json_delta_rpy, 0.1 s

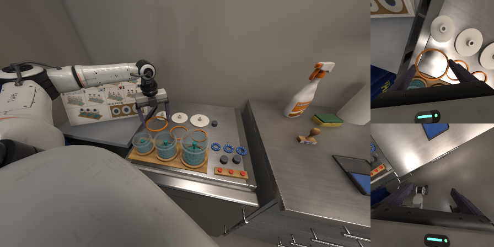R 400 -300 245, 0 0 -100, -11 -99 0, 128. L 402 472 61, 1 0 -100, 88 -48 0, 109. Base. Head 40 42. Camera 134 54 479, 57 48 -67, 64 -76 0

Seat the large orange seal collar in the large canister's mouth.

{"left": {"position": {"x": -0.3, "y": -11.2, "z": 18.7}, "grip": 0.81}}
